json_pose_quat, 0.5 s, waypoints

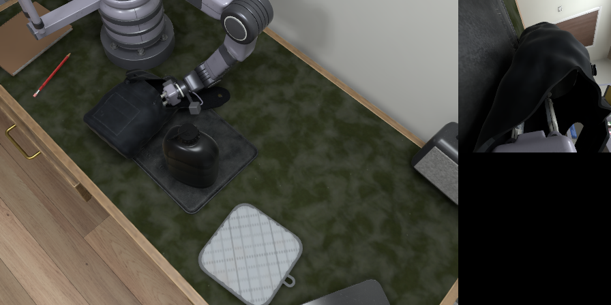R 221 -138 32, -16 -97 -17, -2 -17 99, 18. Camera 785 -358 945, -33 31 -89, 64 77 3
{"arm": {"position": [0.221, -0.138, 0.032], "rotation": [0.643, 0.762, -0.057, -0.055], "gripper": 0.018}}

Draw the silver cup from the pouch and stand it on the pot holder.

{"arm": {"position": [0.222, -0.154, 0.029], "rotation": [0.639, 0.765, -0.057, -0.055], "gripper": 0.000}}
